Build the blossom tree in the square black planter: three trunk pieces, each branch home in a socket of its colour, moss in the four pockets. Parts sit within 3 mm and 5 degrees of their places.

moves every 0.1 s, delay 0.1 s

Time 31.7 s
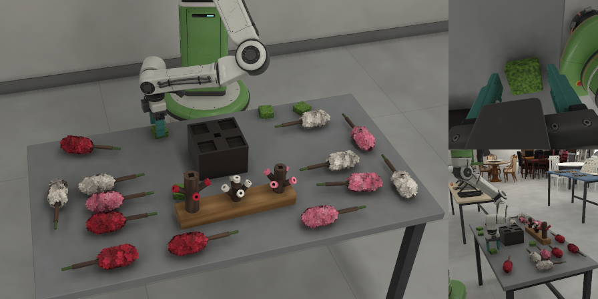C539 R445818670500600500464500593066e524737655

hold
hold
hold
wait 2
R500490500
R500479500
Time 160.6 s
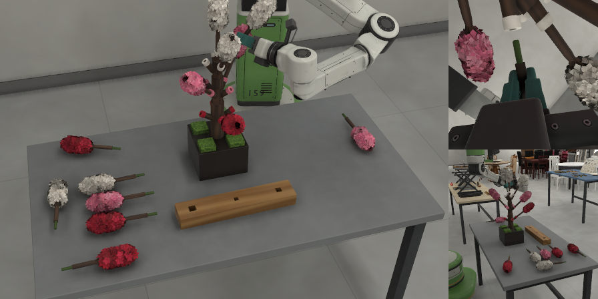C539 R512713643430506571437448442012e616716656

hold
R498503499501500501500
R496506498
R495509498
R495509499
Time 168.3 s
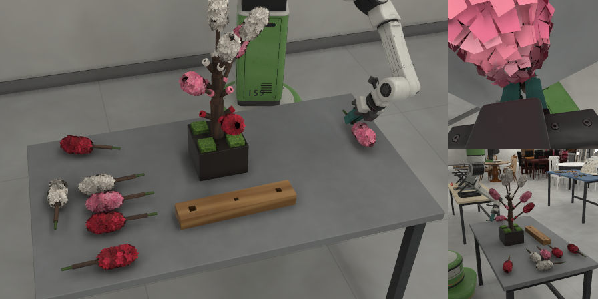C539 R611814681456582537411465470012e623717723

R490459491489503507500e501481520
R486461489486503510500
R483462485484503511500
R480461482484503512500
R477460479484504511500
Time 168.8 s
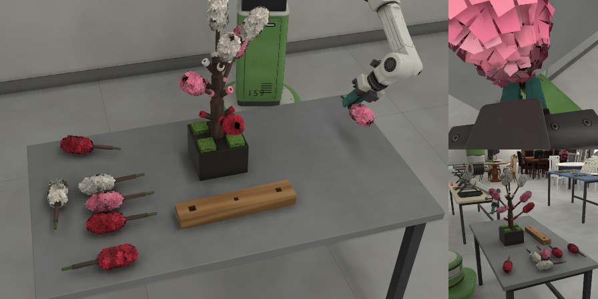C539 R604793675445581521416447484012e622709734

R475459477484504511500
R472459475485504512500e496502507
R470459473485504512500e497504503
R468460471485503512500e496509500
R467461470484503512500e496513497
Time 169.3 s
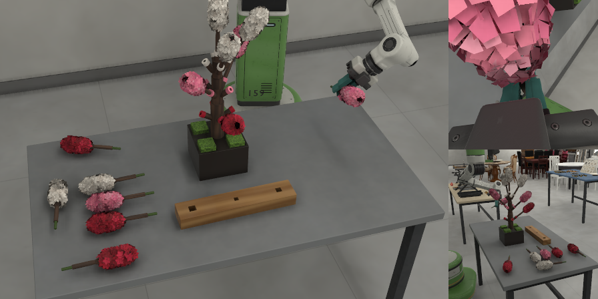C539 R590772662431572505428431507012e619709739

R465463469484503512500
R463465468484503512500
R462467468485503512500
R461470468485503512500
R459472469484503512500e494526481
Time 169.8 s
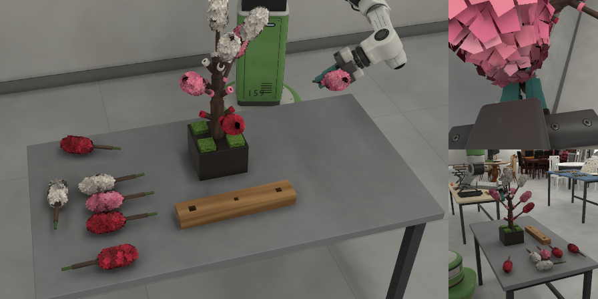C539 R572753646417555491445423532012e617718735

R458474470484503512500
R456477472485503512500
R455479473485503512500
R454480475485502512500
R454482478484502512500e479533477
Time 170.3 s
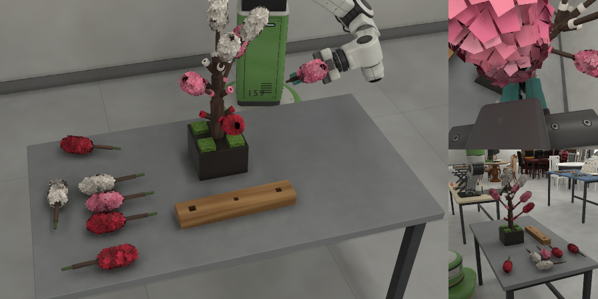C539 R547740630406530484466426558012e610738720

R454485481484502512500e475532479
R455487484485502512500e471533480
R457490488485502513500e466533484
R462493492485502512500
R467498496486501511500
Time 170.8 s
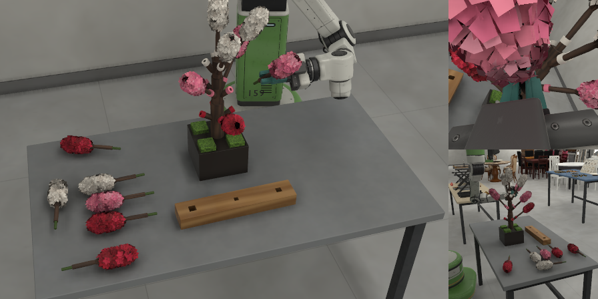C539 R524734622402504483484439578012e595754711

R471503500488501510500
R478507503491501507500
R485509505495501504500
R492507504
R497503502500500500500
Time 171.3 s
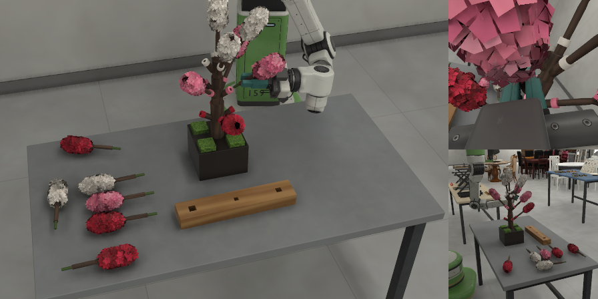C539 R514737623402490485492449586012e584761712

hold
hold
R498502501
R495505503
R493507504
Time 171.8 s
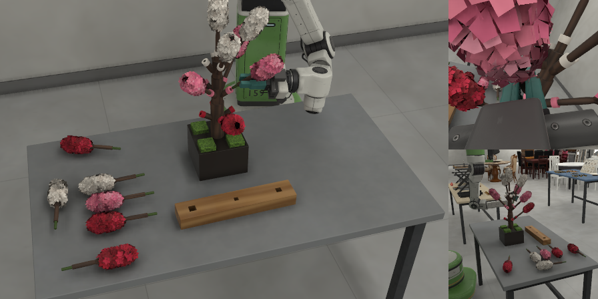C539 R513738624402491485491449586012e583761713

R493507504
R496505502
hold
hold
hold
R497504502
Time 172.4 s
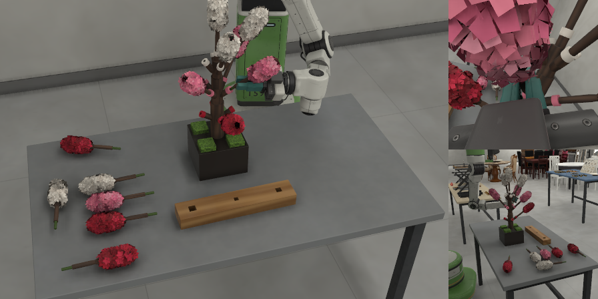C539 R511740625402490484491449586012e582761714

R494508503
R492510504
R493510504
R494509504
R495508503
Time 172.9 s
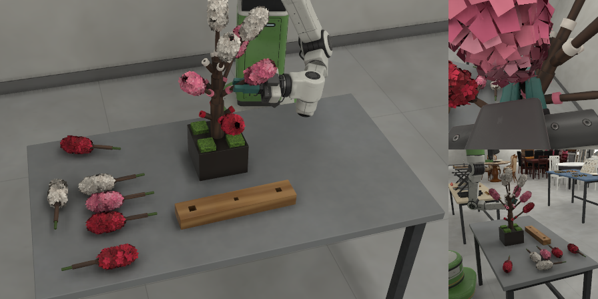C539 R509743626402490484492449586012e582761716

hold
hold
R500502500500500499520
R501500500
R501499500
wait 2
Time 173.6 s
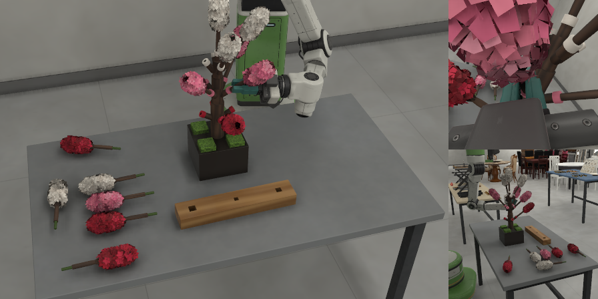C539 R508744627402490484491449585014e581761717

hold
hold
hold
hold
R511501502
R523502504
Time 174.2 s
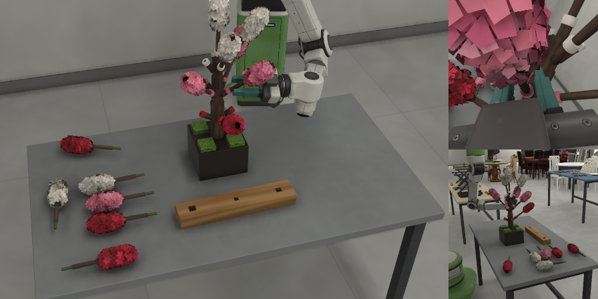C539 R508744627402490484491449586032e582761716

R527506507499500499500
R525511510498500497500
R525520515496500492500
R526527521494501487500
R527532525494501484500
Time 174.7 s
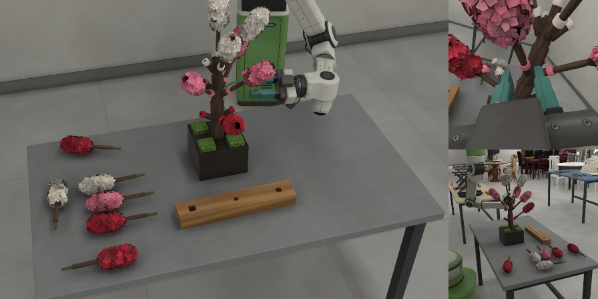C539 R522750632401497484487453588032e586757723

R528533528494501483500
R528534530494500483500
R529534531495500483500
R530534531496500483500
R530534532497500483500
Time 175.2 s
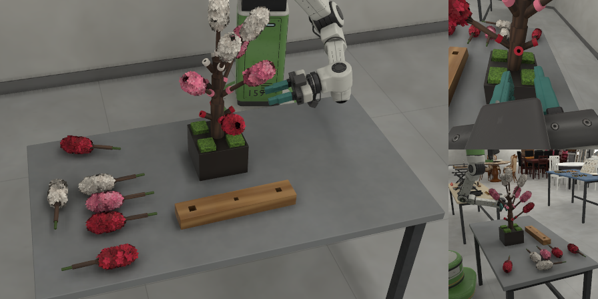C539 R537768647405525483476468592032e592746738

R530533531498499482500
R531531528498499482500
R531528523499499482500
R529524519500499482500
R523518512500500485500
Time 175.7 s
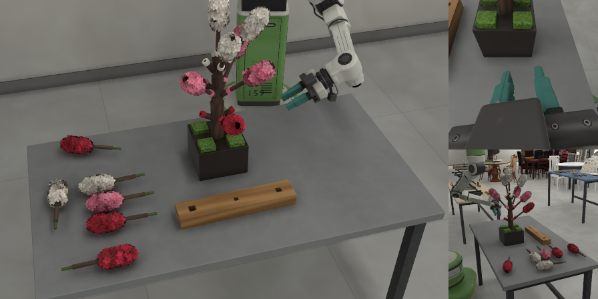C539 R553784662417553481466481592032e593735752

R516512506500500489500
R508506502500500494500
hold
R500500500
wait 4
B500497500
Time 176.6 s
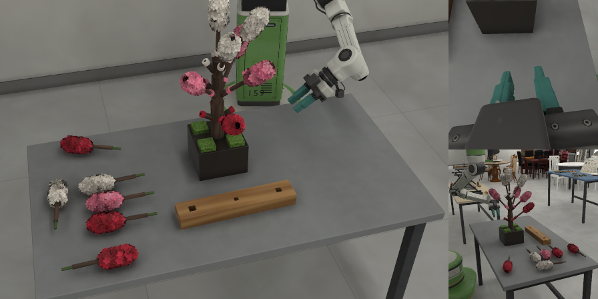C539 R559788664425564480464486592032e594730755

B499492500
B498487500
B498482500
B497477500
B497471499
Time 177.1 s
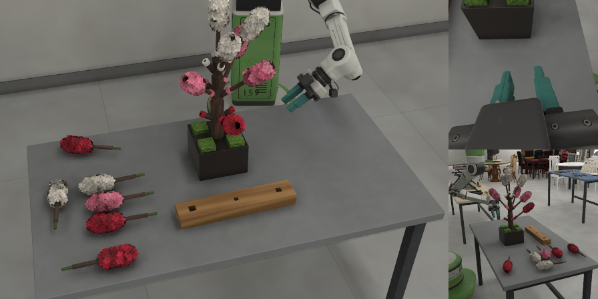C539 R552788665425564480464486592032e588730756

B496466499
B495462500
B495458500
B495454500
B494451499
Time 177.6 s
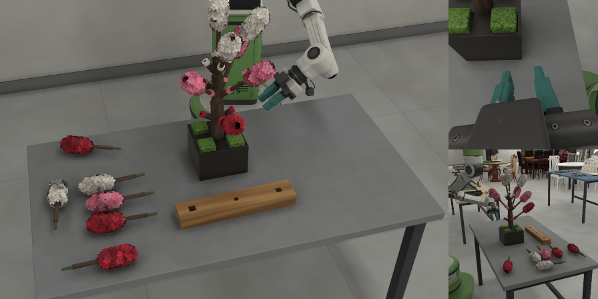C539 R531788667425564480464486592032e569730758

B494448499
B493445500
B493442500
B493440499
B493438499
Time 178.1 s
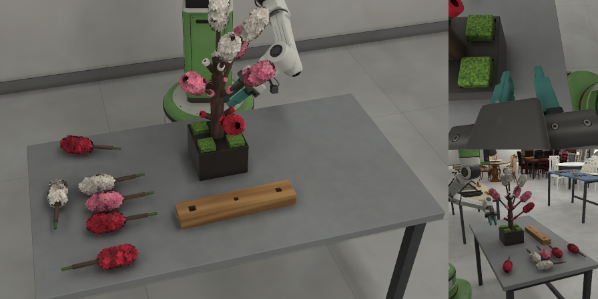C539 R501788670425564481464486592032e540730761

B493437499
B492437500
B492437500
B493437499
B493438499
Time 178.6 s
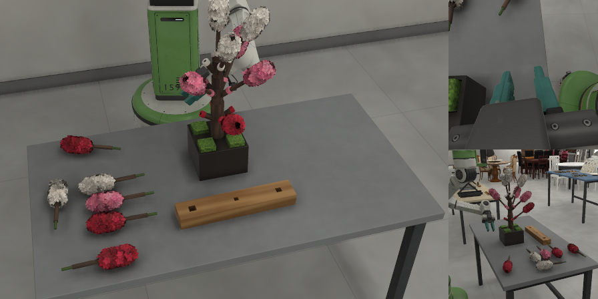C539 R466788674425564481464486592032e505730764

B493440499
B493442500
B493443500
B494446499
B494449499
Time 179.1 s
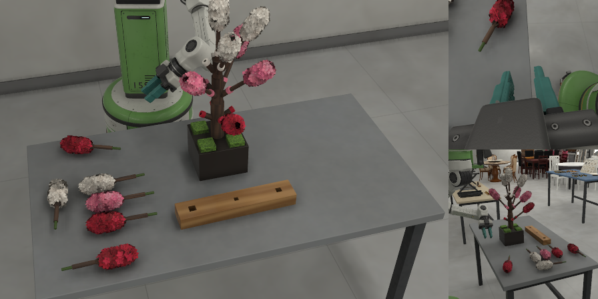C539 R433788677425564481464486592032e472730768

B494453500
B495456500
B495460499
B496465499
B496470500
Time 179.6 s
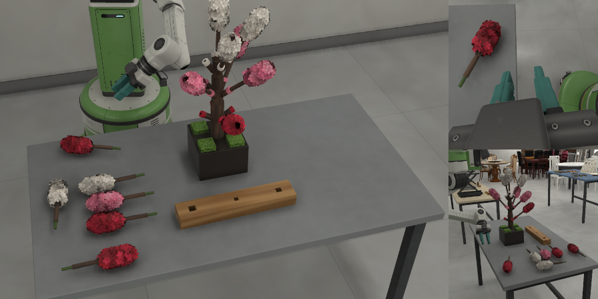C539 R409788680425564481465486592032e447730770

B497475500
B498479500
B498484500
B499490500
hold
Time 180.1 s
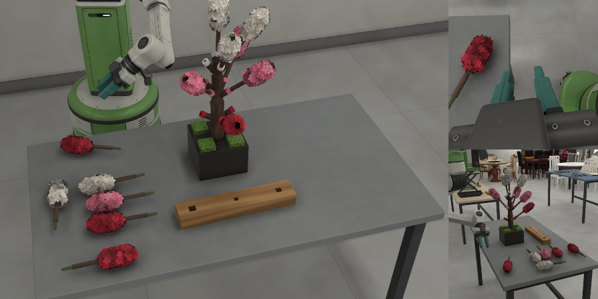C539 R397788681425564481465486592032e434730772

hold
hold
hold
R506504500500499496500
R513509499501498491500
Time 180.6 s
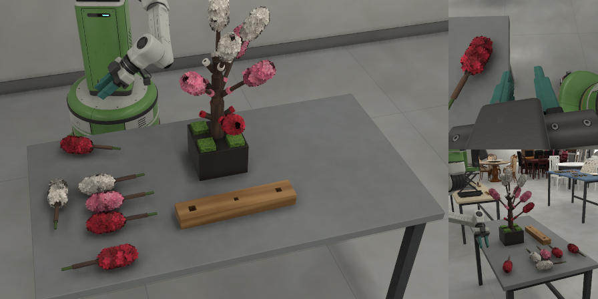C539 R397788681425564481464486592032e433730772

R520512494502499485500
R522513486502499482500
R522511476502500480500
R522510468503500480500
R520509459504500480500
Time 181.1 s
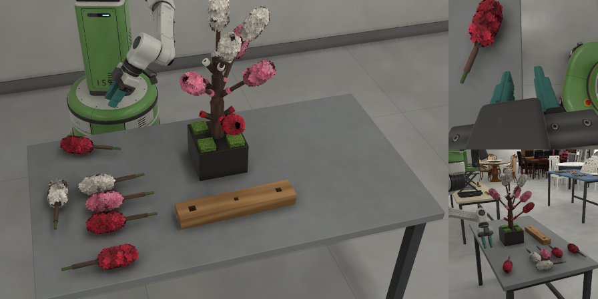C539 R407794674447583483460494591032e439728767

R518507453505500480500
R517506449505501480500e527508432
R517506447505501480500
R515507445506501480500
R514506444506501480500
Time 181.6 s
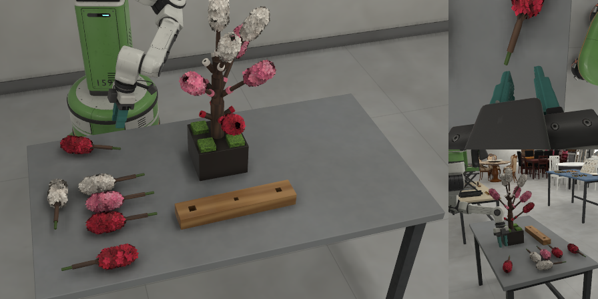C539 R417798649479597491460500592032e454731736

R513506445506502481500
R512506447507503481500
R511506451507504481500
R510506454507504481500
R511506458507504483500
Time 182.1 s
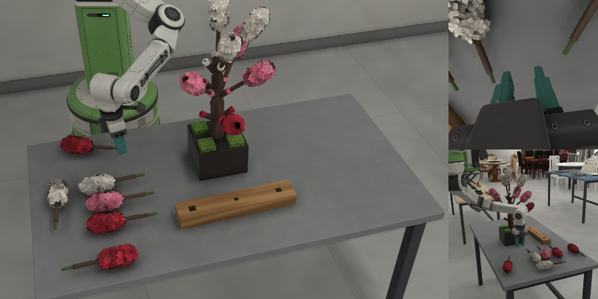C539 R423802621513599504465501594032e456729694

R509508461506503486500
R507508472503502491500
R504507484
R503505493
R501502498500500500500
